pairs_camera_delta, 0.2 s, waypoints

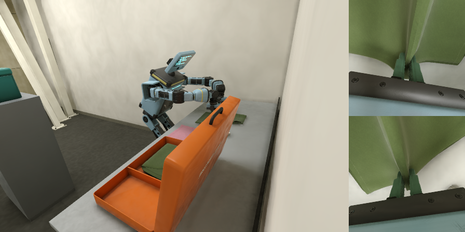R 349 7 1511, 10 92 37, 85 11 -52, 12. L 453 -69 1673, 10 93 36, -85 -11 52, 10. Base. Camera 678, -7 -92 -39

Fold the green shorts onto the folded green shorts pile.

R: position x=-3 y=-32 z=-13 rotation rx=-0.8 ry=+0.5 rz=-1.2 grip=-5 | L: position x=-3 y=-31 z=-13 rotation rx=-0.4 ry=+0.6 rz=-1.5 grip=-4 | base forward=+0 left=+0 turn_left=+0.0
